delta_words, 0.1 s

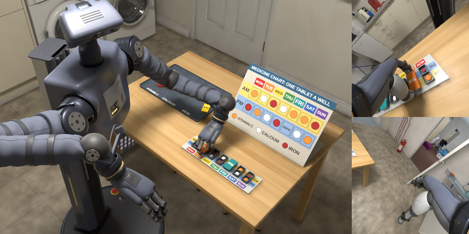R -90 846 594, 0 100 0, 95 0 -33, 96, tips 15 -12 123, 21 106 124, 4 106 125, -13 107 122, -28 104 102. L 128 1207 1148, 1 100 0, 70 0 71, 54, tips 15 -12 124, 24 -81 125, 6 -81 125, -10 -43 56, -22 -42 51. Base. Camera 1236, 0 67 74, 100 0 0

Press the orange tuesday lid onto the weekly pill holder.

R right 0 L down 10 tipaway 0 close 15t501473495i499514498m500513497r500500500l500500500 B500500500
